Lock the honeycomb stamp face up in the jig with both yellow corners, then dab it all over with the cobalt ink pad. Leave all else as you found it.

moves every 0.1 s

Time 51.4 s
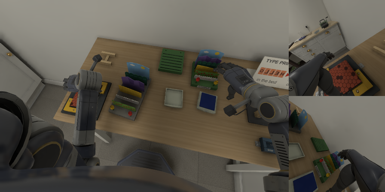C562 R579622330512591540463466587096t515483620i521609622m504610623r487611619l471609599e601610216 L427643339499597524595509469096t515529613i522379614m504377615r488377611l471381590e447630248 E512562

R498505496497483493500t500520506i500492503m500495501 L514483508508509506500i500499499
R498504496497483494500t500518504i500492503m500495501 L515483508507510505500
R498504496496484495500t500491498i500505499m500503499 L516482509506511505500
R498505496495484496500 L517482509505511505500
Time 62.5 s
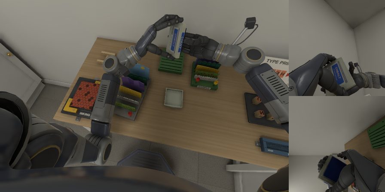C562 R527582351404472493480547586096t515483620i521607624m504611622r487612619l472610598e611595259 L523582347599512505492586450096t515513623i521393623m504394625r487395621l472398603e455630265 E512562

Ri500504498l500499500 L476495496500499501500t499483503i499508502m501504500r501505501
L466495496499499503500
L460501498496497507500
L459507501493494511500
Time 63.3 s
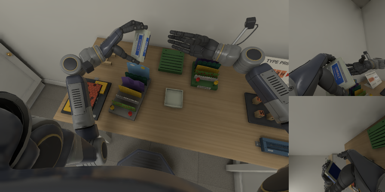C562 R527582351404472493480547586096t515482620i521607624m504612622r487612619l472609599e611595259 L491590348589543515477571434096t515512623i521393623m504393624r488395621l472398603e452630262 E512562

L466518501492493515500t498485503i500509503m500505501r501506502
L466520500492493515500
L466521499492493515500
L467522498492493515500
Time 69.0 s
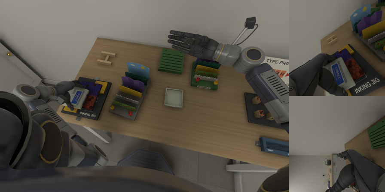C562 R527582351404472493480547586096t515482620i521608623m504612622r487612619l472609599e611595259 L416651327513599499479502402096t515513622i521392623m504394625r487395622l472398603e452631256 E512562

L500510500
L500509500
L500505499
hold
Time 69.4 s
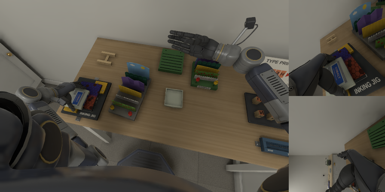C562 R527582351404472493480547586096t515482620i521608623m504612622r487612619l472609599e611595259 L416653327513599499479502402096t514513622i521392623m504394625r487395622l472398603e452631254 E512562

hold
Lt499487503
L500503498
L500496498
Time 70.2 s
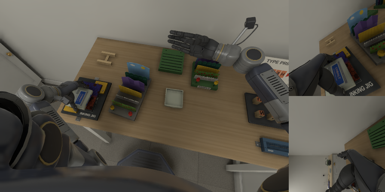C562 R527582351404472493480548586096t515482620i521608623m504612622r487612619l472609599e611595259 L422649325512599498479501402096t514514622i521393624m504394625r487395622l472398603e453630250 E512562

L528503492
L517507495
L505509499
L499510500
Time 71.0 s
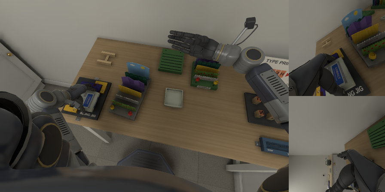C562 R527582351404472493480547586096t515482620i521607624m504612622r487612619l472609599e611595260 L429653324513599499479502402096t514514622i521393624m504394625r487396622l472398603e454629240 E512562

hold
L499496499
L500486499499500499500
L502474501501501498500
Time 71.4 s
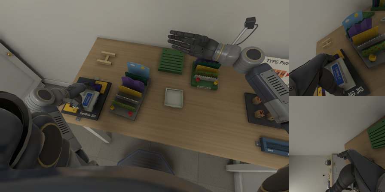C562 R527582351404472493480548586096t515482620i521607624m504612622r487612619l472609599e611595259 L430649324514599499479502402096t514514622i521393624m504395625r487396622l472398603e454629241 E512562

L507466502502502496500
L515462506505504491500
L522460511507506487500
L526461513508507485500
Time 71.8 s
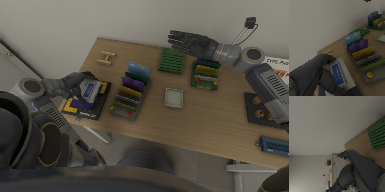C562 R527582351404472493480547586096t515482620i521607624m504612622r487612619l472609599e611595259 L438632329528596506473514405096t514514622i521393624m504395625r487396622l472398603e452631251 E512562

L527463512508507485500t500485504i500507502r501504501
L528465511508507485500
L529466511509507485500
L529468511509507484500
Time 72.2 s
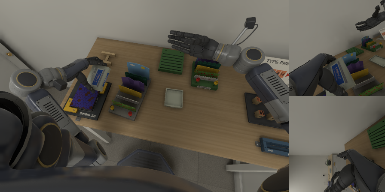C562 R527582351404472493480547586096t515482620i521607624m504612622r487612619l472609599e611595259 L452616334550585514468533411096t515514622i521393624m504394625r488395622l472398603e451631258 E512562

L530469510508507484500
L531470510508507485500
L531472509509507485500
L532474508509507484500
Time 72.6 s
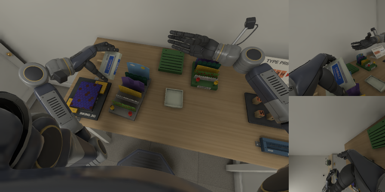C562 R527582351404472493480547586096t515482620i521607624m504612622r487612619l472609599e611595259 L466603339570569517469551420096t515514622i521393624m504394625r488395622l472398603e451630261 E512562

L533475507508507484500
L533477507508507485500
L533478506509507485500
L533479505509507484500
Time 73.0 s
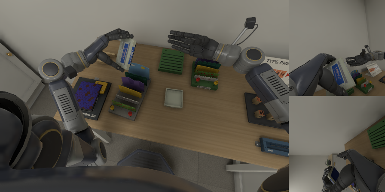C562 R527582351404472493480547586096t515482620i521607624m504612622r487612619l472609599e611595259 L482592343586549516474568431096t515514622i521393624m504394625r488395622l472398603e451631260 E512562

L534481505509506484500
L535482504508506485500
L536483503508507485500
L537485502509507485500
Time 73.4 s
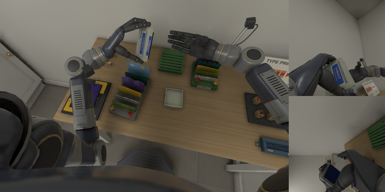C562 R527582351404472493480547586096t515482620i521607624m504612622r487612619l472609599e611595259 L499583345596525510485581443096t515514622i521393624m504394625r488395622l472398603e452631260 E512562

L537487501508506486500
L535492501505504490500
L530497501503502494500
L520499500502501497500
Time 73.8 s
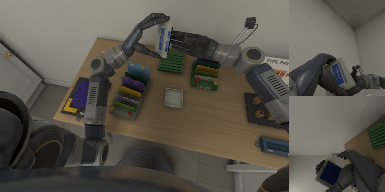C562 R527582351404472493480547586096t515482620i521607624m504612622r487612619l472609599e611595259 L514580346599512506493586450096t515514622i521393624m504394625r488395622l472398603e453630262 E512562

L511499499t501485504i499506502
hold
L500500499
hold
hold
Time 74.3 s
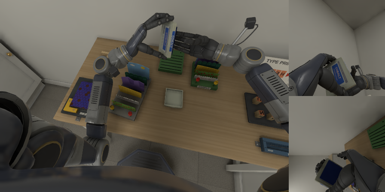C562 R527582351404472493480547586096t515482620i521607624m504612622r487612619l472609599e611595259 L516580346599512506493587451096t516514622i521392623m504394625r488395622l472398603e453630263 E512562

R496498499500499500500t500501501i501503498m500499501r500499500
R492497498 Lt498486503i500507502
R488496497499498499500
R485496497499497499500
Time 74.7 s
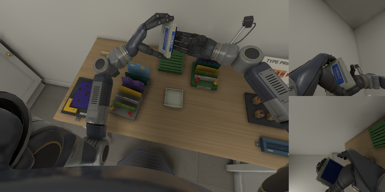C562 R524581350404472492479548585096t515483621i521606624m504611623r488611619l472609599e611594261 L516580346599512506493587450096t515514622i521393623m504394625r488395622l472398603e453630263 E512562

R484496497i500504498e500494509
R485496497t500504502i500495501m500496502r500497502l500493504
R489497497t500512503i500487501m500488502r500489502l501488507
R493498497t500513503i500488501m500488502r500489502
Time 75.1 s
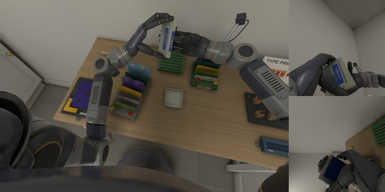C562 R518580349404473490478548585096t515488623i521599626m504605625r488606621l472602603e611592263 L516580346599512506493587450096t515514622i521393623m504394625r488395622l472398603e453630263 E512562

Ri500494500m500489501r500490501
Rt500496499i500501500m500501500r500494500l500497501
Rt500502501i500497501m500501500
Rt500510502i499493502m500499500r500498500
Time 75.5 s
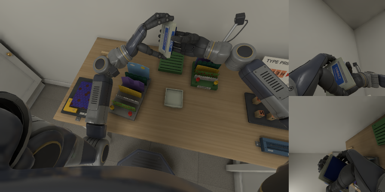C562 R517580349404473490478548585092t515491623i521597625m504599625r488597621l473596606e610592264 L516580346599512506493587451096t515514622i521393623m504394625r488396622l472398603e453630263 E512562

Rt500514502m500497500r500497501
Rt500515503i500489501m500492500r500496501l500499501
Rt500516504i500486500m500492500l500495502
Rr500497500
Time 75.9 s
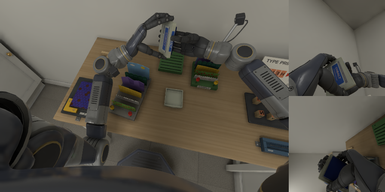C562 R517580349404473490478548585089t515492624i521595626m504596625r487596622l472594607e610592263 L516580346599512506493587450096t515514622i521393623m504394625r488396622l472398603e453630263 E512562

Rt500518503m500495500
Ri500489501
Rr500497500 Lt499489503i500505502m500503501r500503501
Lt500496501i500502500m500501500r500501500
L500500499t500501500i500500499m500499500r500499500l500499499
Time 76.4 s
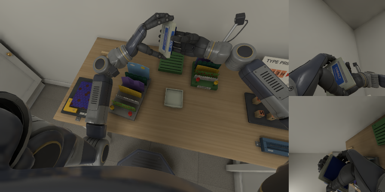C562 R517580349404473490477548585088t515493624i521595625m504596625r487596621l472591608e610592263 L516580346599512506493587450096t516514622i521393623m504394625r488395622l472398603e453630263 E512562

R500499499 L501500499t500502499i500498498m500498499r500498499l500498499
R501499499 Lt500502499i500496498m500497499r500497498l500496498
R501500499 L501499499t500502499i500495498m500496498r500496498l500495497
R501500499 L501499499t499510495i500488493m500489494r500491495l500489492
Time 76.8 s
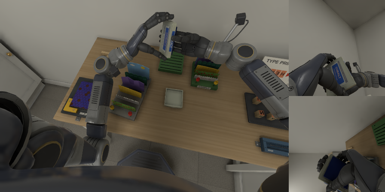C562 R518580349404473490478548585088t515492624i521595625m504596625r487596621l472591608e611592263 L516580346599512506493587450096t516518621i521389621m504391624r488392620l472394601e453630263 E512562

L501500499t501515490i500489492m500489493r500488493l499487489
R501500500 Lt499509494i500494496l500493494
R505501500 L494498498t496501498i500500501l500498498
R511502501 L487497497t499496501i500502501
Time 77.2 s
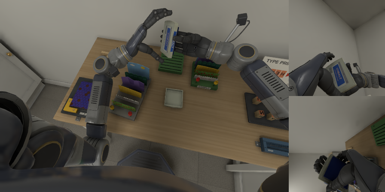C562 R520580349404473490478549585088t515492624i521595625m504596625r487596621l472591608e610593263 L515580346599512506493587450096t514528614i521380616m504380617r488380613l473385595e453630263 E512562

R522504502501499499500 L484498497500499503500l499498498
R531507503503498498500 L487499498499497505500t502497501i500502501m500502501r500501501l499499499
R531509501507495495500e501500498 L495501499500497506500t500497502i500502502
R526510497512492492500e501496504 L501503500500497507500t500498501i500501501
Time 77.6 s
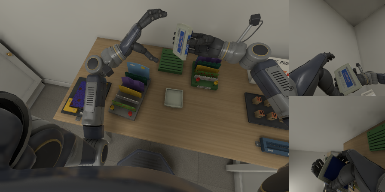C562 R533584350404479483475543587088t515492624i521595625m504596625r487596621l472591608e611594261 L511580346598520510488586450096t515524616i521383617m504381618r488381614l472386595e452630262 E512562

R520510495514491490500 L504504501500497507500t500496502i500501500m500502500
R515510494513490490500 L504504502500497507500t501500500m500500501
R513509494513490491500 L503503501500497507500t500501500i500499500
R513509493514490491500 L503504501500497507500i500499500
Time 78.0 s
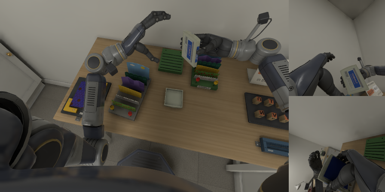C562 R540589347406498466467528590088t515492624i521595625m504596625r487596621l472591608e611592263 L513583347594530514481584448096t515523616i521382617m504381619r488381614l472386595e452630263 E512562

R513508493514491490500 L504504501500497508500
R513508493513491490500 L504504501499497508500
R513509493513490491500 L504504501499497507500
R513509492514490491500e502489507 L504505501500497507500
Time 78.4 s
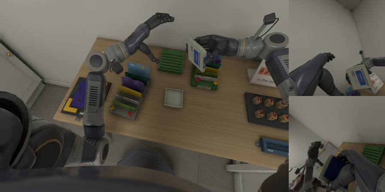C562 R547595344413520455457515589088t515492624i521595625m504596625r487596621l472591608e611589266 L515585348589541518474580447096t515524616i521382617m504381619r488381614l472386595e453630264 E512562

R512509492514491490500t499517503i499488501r500496501 L504505502500497507500
R512509492513491490500 L504505502500497507500
R512508491513491491500 L504505501500497507500
R512508491513491491500 L504505501500496507500
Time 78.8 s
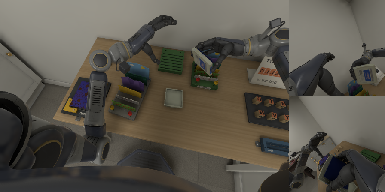C562 R553600341424541450446504584089t515492624i521595625m504596625r487596622l472591608e612586268 L517589350583551522468577445096t515524616i521382617m504381619r488381614l472386595e453630265 E512562

R512509491513490490500t500517503i500488501r501498500 L504505501500496507500
R511509491514490490500 L504505501500497507500
R511508491514491491500 L504505501500497507500
R511508490513491491500e505492498 L504506501499497507500
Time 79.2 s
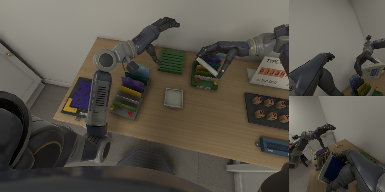C562 R559604338437560450436496577089t515492624i521595625m504596625r488596622l472591608e613584267 L519591351577559525463573443096t515524616i521382617m504381619r488381614l472386595e454630266 E512562

R511509490513490490500 L504506502499497507500
R511509490513490490500 L504505502500497507500
R510509490513491491500 L504506501500497507500
R510509489514491491500 L504506501500497507500
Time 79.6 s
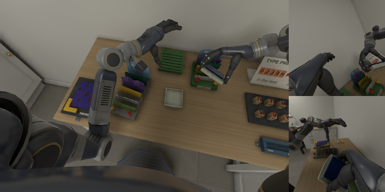C562 R565610333456579458423491564089t515492624i521595625m504596625r488596622l472591608e615581265 L521595352568568529457568440096t515524616i521382617m504381619r488381614l472386595e455629268 E512562

R511509489514491490500 L504506501500497508500
R510510489513491490500 L504507501500497508500
R510511489513490491500e505498488 L504507502500497507500
R510513488513490491500 L504507502500497507500
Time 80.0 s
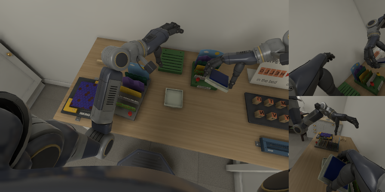C562 R571616329474592471414491549089t515492624i521595625m504596625r488596622l472591608e617582259 L523598354558575531452562438096t515524616i521382617m504381619r488381614l472386595e456629270 E512562

R510517488513491490500 L505507501500497507500
R509522488513491491500 L505506501499496507500
R508529489513491491500 L504506502500496507500
R507535490511493492500e499513483 L504507502500497507500
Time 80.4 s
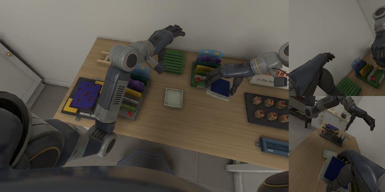C562 R576628325490599487407495536089t515492624i521595625m504596625r488596622l472591608e618586252 L525602355547581534449556435096t515524616i521382617m504381619r488381614l472386595e458628272 E512562

R504536493507495495500t501516503r500497500e497513489 L504508502500497507500
R501536497e494514495 L504508502500497507500
R499535499 L504508502499497507500
R499534499 L504508501499497507500
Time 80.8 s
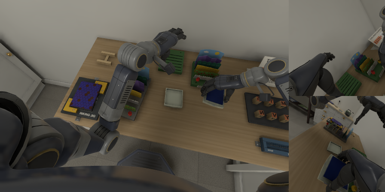C562 R577644324493599491406496533089t516492624i521595625m504596625r488596621l472591608e616592248 L527606356536587534447550432096t515524616i521382617m504381619r488381614l472386595e460627274 E512562

R499531499 L504507501500497507500
R499527499 L503505501500498506500
R499519499 L502504500500498504500
R498510499e498501502 L501502500
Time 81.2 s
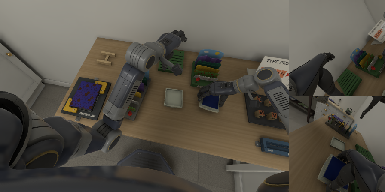C562 R577655324493599491406496533089t516492624i521595625m504596625r488596621l472591608e612597248 L528608357529589535445545430096t515524616i521382617m504381619r488381614l472386595e462627276 E512562

R499504499
hold
hold
Rt499516503i500488501
hold
hold
L498499499
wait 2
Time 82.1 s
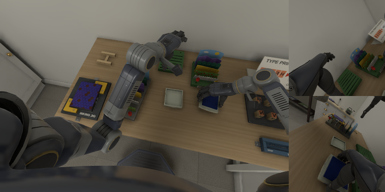C562 R578656324493599491406496533089t515492624i521595626m504596625r488596621l472591608e612597248 L528609357528589535445545430096t515524616i521382617m504381619r488381614l472386595e462627276 E512562

hold
R497499499502500499500
R496501499503500498500
R496505499 L498499499
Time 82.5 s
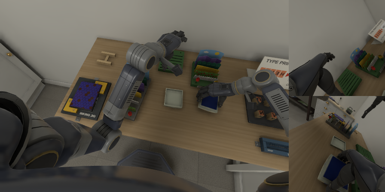C562 R577656324494600493406497533089t515492624i521595626m504596625r488596621l472591608e612598247 L528609357528589535445545430096t515524616i521382617m504381619r488381614l472386595e462627276 E512562

R498509499
R499509499
R499506499 L499499500500500501500
hold
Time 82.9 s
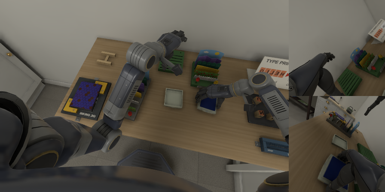C562 R577660324495600493406497533089t515492624i521595626m504596625r488596621l472591608e611599247 L528609357528589535445545430096t515524616i521382617m504381619r488381614l472386595e462626276 E512562

R499500499
hold
Rt498516503
hold
R498501499
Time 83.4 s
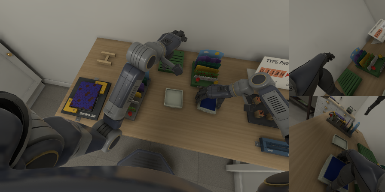C562 R577660324495600493406497533089t514491624i521594626m504595625r488596621l472591608e611599247 L528609357528589535445545430096t515524616i521382617m504381619r488381614l472386595e463626276 E512562

R499502499
hold
hold
Rt500512503i500492501m500497501r500498500l500499501 L499500499
R499499499t500504501i500497500m500499500r500499500l500500501
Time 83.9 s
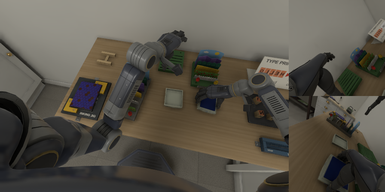C562 R577661324495600494406497533090t514490624i521594626m504595626r488596621l472591609e611600247 L528609357528589535445545430096t515524616i521382617m504381619r488381614l472386595e463626276 E512562

Rt500499500i500501500m500501500r500501500l500501500
R499498500t500499500i500502500m500502500r500502500l500502499
R499493500t500498499i500503500m500504500r500504500l500504498
R498487499t500497499i500504500m500505500r500505500l500505498
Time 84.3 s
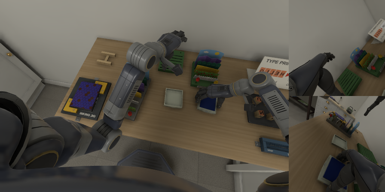C562 R577660324495600493406497533093t514489623i521597625m504598626r487598622l473590609e611599247 L528609357528589535445545430096t515524616i521382617m504381619r488381614l472386595e463626276 E512562

R498478499501500500500t500490495i500513496m500513497r500513498l500513494
R499469499502500499500t501495497l499517491e510487498
R499463498505500498500t501498499
R499462497508500497500
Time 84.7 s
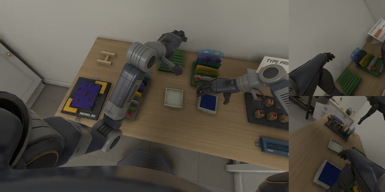C562 R577645324497600499405497532096t515483620i521610622m504610623r487611620l473606601e615595244 L528609357528589535445545430096t515524616i521382617m504381619r488381614l472386595e463626276 E512562

R499466497512500496500l500502498
R498471497515500495500l499502498
R498473497516500494500e502498478
R497474497515500494500l499502499e502497479
